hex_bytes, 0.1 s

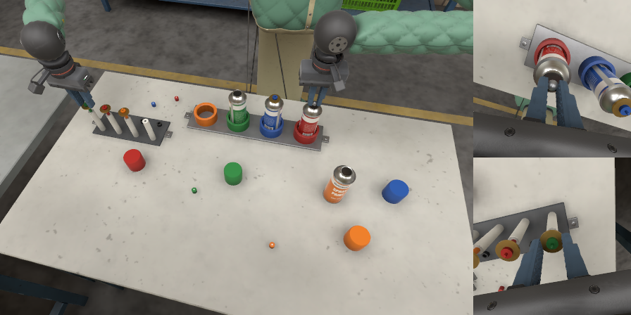R -465 629 591, 0 100 0, -97 0 24, 26. L 199 600 554, 0 100 0, -100 0 9, 13. Base. Camera 764, -2 85 53, 100 3 0

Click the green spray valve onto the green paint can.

8067FF7FF8017FE7F2FFF8037FB7FC8077FD800C47800800800
